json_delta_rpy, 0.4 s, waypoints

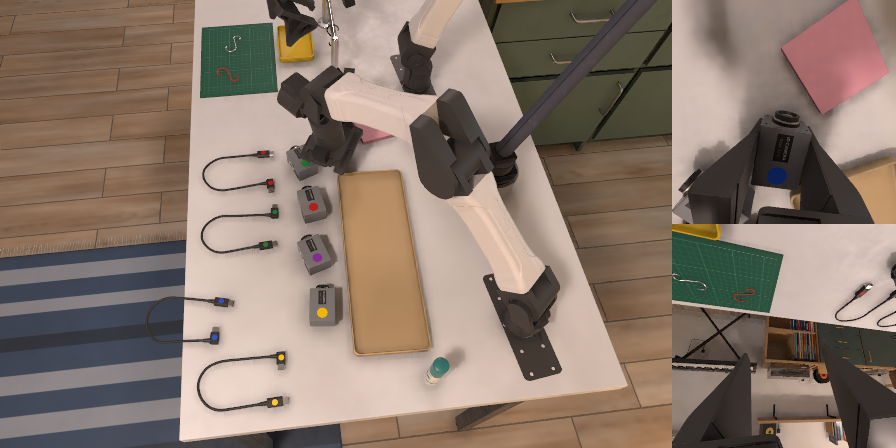R 354 -346 176, 64 5 -77, -25 96 -15, 75. L 271 -157 22, -16 -19 -97, -77 64 0, 45. Camera 453 488 859, -12 -47 -87, -97 24 1

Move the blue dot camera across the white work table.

{"right": {"rotation": {"roll": 0.0, "pitch": 0.1, "yaw": 0.1}}, "left": {"position": {"x": 1.5, "y": -2.6, "z": -3.5}, "rotation": {"roll": -0.6, "pitch": -0.3, "yaw": 0.0}, "grip": 0.86}}
